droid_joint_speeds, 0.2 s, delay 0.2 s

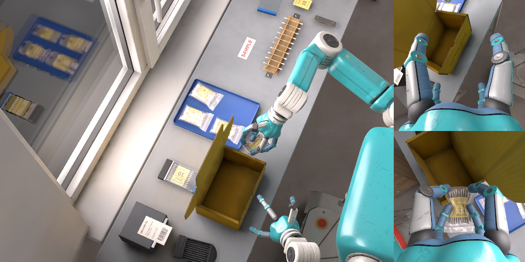R joints 104 47 -48 108 -92 80 -16, 494 -12 155, 33 51 -79, 28 -86 -44, 47, tips 0 -30 123, 30 0 123, 0 30 123, -31 0 123. L joints 6 118 46 141 114 -44 135, 370 177 159, 50 -55 -67, -56 -80 23, 126, tips 0 73 123, 73 0 123, 0 -73 123, -73 0 123. Torso joints 155. Base. Camera 369 661 1808, 17 -36 -92, -93 -36 -3

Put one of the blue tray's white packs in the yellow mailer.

[0.17, -0.74, -0.06, -1.14, 0.23, -0.07, -1.20, 0.64, 0.000, 0.000, 0.000, 0.000, 0.000, 0.000, 0.000, 0.000, 0.000, 0.000, 0.000, 0.000, 0.00, -0.01, 0.00, 0.00, 0.00, -0.01, 0.00, 0.00, 0.000, 0.000, 0.000, 0.000, 0.000, 0.000, 0.000, 0.000, 0.000, 0.000, 0.000, 0.000, 0.000, 0.000, 0.000, 0.00]
